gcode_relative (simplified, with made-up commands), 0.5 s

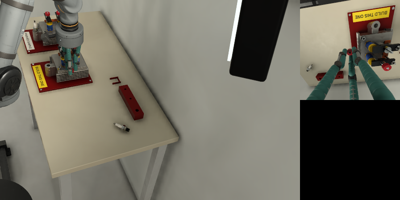R 469 150 959, 0 0 -100, -57 82 0, 21. Base. Camera 224 -830 1808, 40 59 -70, 89 -42 15

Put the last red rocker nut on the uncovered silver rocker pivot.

G91 G1 X-5.8 Y73.0 Z61.8 A0.0 B0.0 C18.7 S16.6
